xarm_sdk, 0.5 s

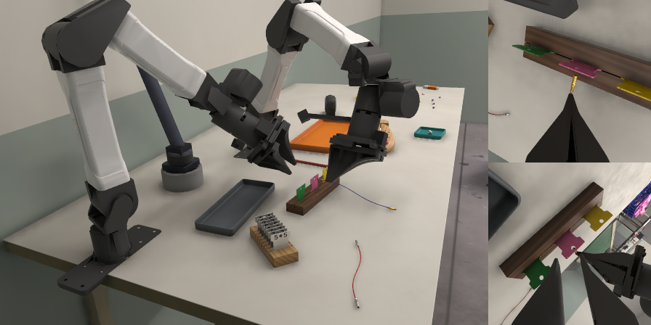R 271 28 71, 76 28 -59, 14 81 57, 22. L 357 40 54, -12 -44 -89, 11 89 -45, 0. Camera 589 -733 409, -46 81 -37, 88 47 -7
right.set_servo_cartesian([270.7, 27.5, 71.0, 136.2, 35.3, 141.2])
right.set_gripper_position(253)
left.set_servo_cartesian([356.9, 39.8, 53.9, -153.4, -3.2, 171.2])
left.set_gripper_position(0)

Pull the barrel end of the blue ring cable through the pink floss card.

right.set_servo_cartesian([270.6, 27.6, 71.1, 136.1, 35.3, 141.2])
left.set_servo_cartesian([354.4, 40.8, 52.8, -153.4, -3.3, 171.2])
